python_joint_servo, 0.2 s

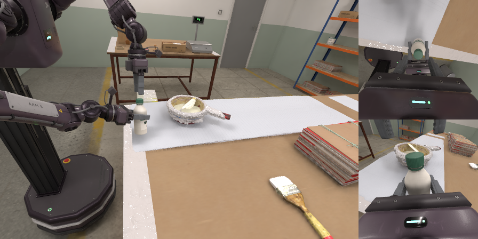R joints 31 75 -93 122 47 -20 -142, 472 -230 903, 93 24 -30, 31 -92 24, 55. L joints 122 -17 -124 75 -34 38 -151, 458 -207 1009, -2 -26 -97, 20 -95 25, 55. Torso joints 742. Camera 426 -853 1311, 26 78 -56, 96 -26 9
right.servo_j([0.532, 1.311, -1.626, 2.131, 0.827, -0.356, -2.477])
right.gripper.move(0.055)
left.servo_j([2.128, -0.301, -2.165, 1.305, -0.601, 0.663, -2.630])
left.gripper.move(0.055)
torso.move(0.742)

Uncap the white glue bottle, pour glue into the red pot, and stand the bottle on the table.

right.servo_j([0.533, 1.312, -1.625, 2.133, 0.827, -0.356, -2.477])
right.gripper.move(0.048)
left.servo_j([2.069, -0.312, -2.156, 1.284, -0.632, 0.618, -2.725])
